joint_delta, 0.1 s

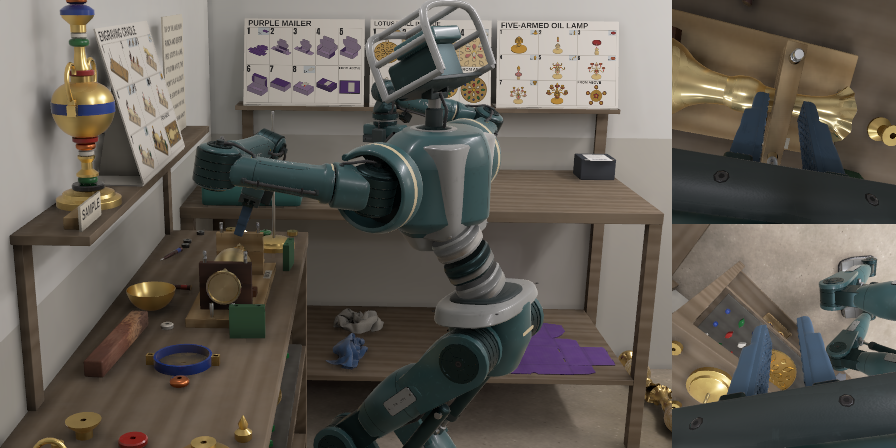R joints 110 78 -85 125 -71 108 141, 321 -320 952, -2 0 -100, -100 0 2, 23. L joints 103 41 -95 119 -99 94 -72, 434 163 880, 28 17 -94, 51 -86 0, 26. Torso joints 256. Base. Camera -806 1755 1420, 51 -82 -25, -85 -53 1

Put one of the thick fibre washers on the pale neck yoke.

L533506529492545529473500 B500500500
